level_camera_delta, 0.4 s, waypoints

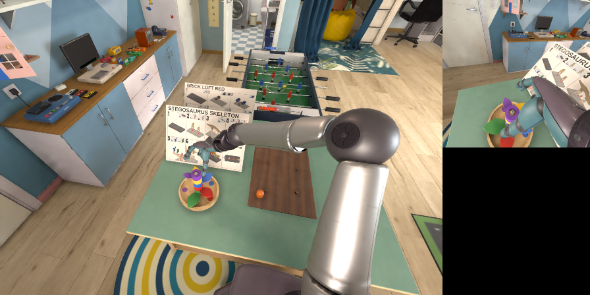R -105 595 455, -37 87 -34, -67 0 74, 96, tips 15 -9 124, 24 103 125, 6 104 125, -10 41 66, -22 39 60. Base. Camera 810, 0 74 68, 100 0 0

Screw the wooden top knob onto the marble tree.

R544500499504474492458t500522501i500476501m500478500l500500500
